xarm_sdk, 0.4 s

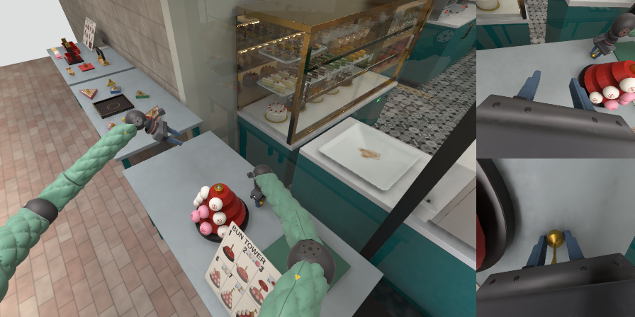R 970 36 16, 0 0 -100, 99 -13 0, 34. L 914 460 287, 54 -54 -64, -71 -71 0, 56. Base. Camera 313 -254 998, 61 39 -69, 53 -85 -1
right.set_servo_cartesian([969.9, 36.2, 15.7, 179.8, 0.1, 82.7])
right.set_gripper_position(265)
left.set_servo_cartesian([914.0, 460.5, 287.1, 179.7, -50.3, -44.6])
left.set_gripper_position(432)
base.move(0.0, 0.0, 0.0)

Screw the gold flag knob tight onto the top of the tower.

right.set_servo_cartesian([969.4, 36.9, 19.8, 180.0, -0.1, 83.0])
right.set_gripper_position(2)
left.set_servo_cartesian([914.1, 460.2, 287.2, 179.7, -50.3, -44.6])
